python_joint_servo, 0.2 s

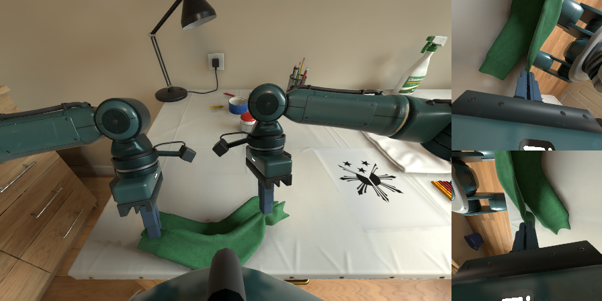R joints 92 29 -88 110 115 -99 -19, 315 -83 826, -40 -7 -92, 89 19 -40, 2. L joints 86 47 -82 126 115 -94 3, 267 135 824, -40 -9 -91, -89 -19 42, 3. Torso joints 221. Base. Head 0 41. Camera 113 0 1157, 75 0 -66, 0 -100 0
right.servo_j([1.600, 0.508, -1.538, 1.920, 2.008, -1.734, -0.328])
right.gripper.move(0.002)
left.servo_j([1.504, 0.827, -1.435, 2.207, 2.015, -1.644, 0.057])
left.gripper.move(0.003)
torso.move(0.221)
base.move(0.000, 0.000, 0.000)
head.move(0.000, 0.721)

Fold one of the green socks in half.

right.servo_j([1.561, 0.457, -1.561, 1.779, 2.004, -1.771, -0.412])
right.gripper.move(0.000)
left.servo_j([1.461, 0.818, -1.452, 2.099, 2.007, -1.667, -0.040])
left.gripper.move(0.000)
